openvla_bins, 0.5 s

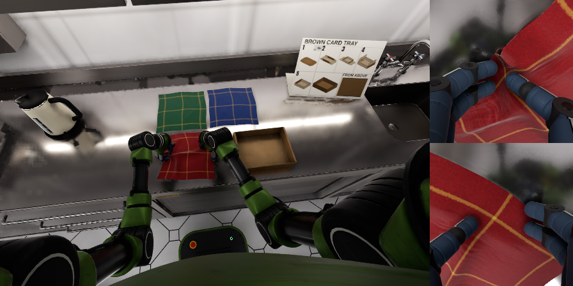R -30 47 952, -1 49 87, 68 64 -36, 48, tips 0 -33 146, 12 32 147, -12 32 147. L -229 58 947, 0 49 87, 58 -71 40, 9, tips 0 13 145, 12 -13 146, -12 -13 146. Base. Camera 873, 0 -48 -88

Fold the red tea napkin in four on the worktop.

125 128 128 128 128 128 99 128 128 128 128 128 128 128 128 128 132 128 128 128 128 128 0 128 123 128 128 134 128 128 134 128 128 128 128
